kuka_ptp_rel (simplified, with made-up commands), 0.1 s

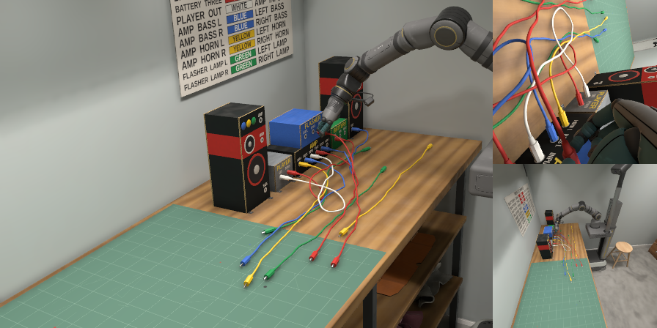R joints -15 49 -25 77 -109 -55 36, 626 78 102, 47 -7 -88, -2 100 -9, 3, tips 14 26 90, 16 47 92, 6 38 54. Torso joints 547. Base. Camera -145 1584 664, 54 -77 -35, -83 -55 -7

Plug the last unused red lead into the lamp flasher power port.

PTP_REL {A1 0.11, A2 0.83, A3 -0.20, A4 -1.49, A5 -0.53, A6 -0.81, A7 1.32}
GRIP(0.0)
